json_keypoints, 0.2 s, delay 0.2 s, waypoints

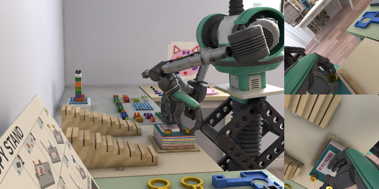R 365 156 94, 14 93 -35, 0 -35 -94, 14, tips 15 32 124, 21 61 125, 4 61 125, -13 62 121, -28 64 110. L 318 254 75, 1 1 -100, 96 -27 1, 23, tips 15 -28 124, 24 -65 125, 5 -66 125, -10 -43 56, -22 -42 51. Base. Camera 664 1334 391, -17 -97 -17, -99 17 1
{"right": {"points": [348.1, 44.7, 135.8, 365.0, 161.9, 110.0, 365.0, 150.1, 78.3], "thumb": [15.1, 32.5, 124.0], "index": [20.7, 61.5, 125.5], "middle": [3.7, 61.1, 125.1], "ring": [-12.7, 62.0, 121.3], "little": [-27.6, 64.5, 109.6]}, "left": {"points": [316.2, 252.4, 195.1, 338.2, 247.8, 75.3, 297.3, 259.4, 74.9], "thumb": [14.9, -28.0, 124.5], "index": [23.8, -65.0, 124.7], "middle": [5.3, -66.2, 124.9], "ring": [-10.0, -43.5, 55.7], "little": [-21.9, -41.9, 50.6]}, "base": [0.0, 0.0, 0.000]}

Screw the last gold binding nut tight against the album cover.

{"right": {"points": [347.7, 44.3, 130.9, 364.7, 162.2, 107.4, 364.6, 149.0, 71.7], "thumb": [15.1, 33.2, 124.0], "middle": [3.8, 69.6, 127.3], "ring": [-12.7, 61.8, 121.3]}, "left": {"points": [315.7, 253.7, 194.8, 338.9, 268.0, 75.2, 295.6, 240.6, 74.5], "thumb": [14.9, -23.0, 124.5], "index": [23.7, -68.9, 124.7], "middle": [6.3, -69.5, 124.9], "ring": [-10.0, -40.4, 63.4], "little": [-22.0, -39.6, 54.9]}, "base": [0.5, -0.1, -0.001]}
